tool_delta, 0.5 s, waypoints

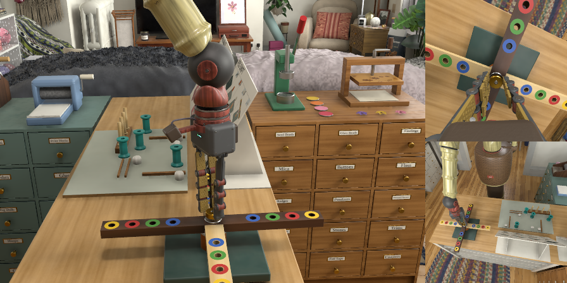R -4 457 823, 0 100 0, 46 0 -89, 28. Base. Camera 574, 0 37 93, 100 1 0

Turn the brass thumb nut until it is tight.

R500501502500500573488 B500500500
